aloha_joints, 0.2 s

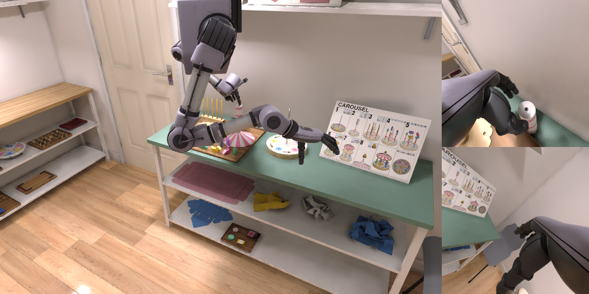R joints -28 9 136 0 -50 -1, 379 -302 306, 36 -12 -92, 93 13 35, 96, tips 15 -12 123, 26 105 124, 5 106 125, -16 106 122, -40 102 103. L joints -56 35 112 -18 -76 162, 108 542 161, 32 19 -93, 51 -86 0, 57, tips 15 -11 124, 24 -83 125, 5 -83 125, -11 -40 66, -27 -37 60. Torso joints 729. Base. Camera 90 -1182 885, -4 85 -52, 100 3 -4
[-0.971, 0.603, 1.960, -0.307, -1.319, 2.830, 0.60, 0.015, -0.011, 0.124, 0.024, -0.083, 0.125, 0.005, -0.083, 0.125, -0.011, -0.040, 0.066, -0.027, -0.037, 0.060, -0.490, 0.164, 2.379, -0.002, -0.877, -0.012, 1.00, 0.015, -0.012, 0.123, 0.026, 0.105, 0.124, 0.005, 0.106, 0.125, -0.016, 0.106, 0.122, -0.040, 0.102, 0.103, 0.729, 0.000, 0.000, 0.000]

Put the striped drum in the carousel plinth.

[-0.900, 0.551, 1.872, -0.330, -1.275, 2.786, 0.60, 0.015, -0.011, 0.124, 0.024, -0.083, 0.125, 0.005, -0.083, 0.125, -0.011, -0.040, 0.066, -0.027, -0.037, 0.060, -0.490, 0.164, 2.380, -0.001, -0.877, -0.013, 1.00, 0.015, -0.012, 0.123, 0.026, 0.105, 0.124, 0.005, 0.106, 0.125, -0.016, 0.106, 0.122, -0.040, 0.102, 0.103, 0.729, 0.000, 0.000, 0.000]
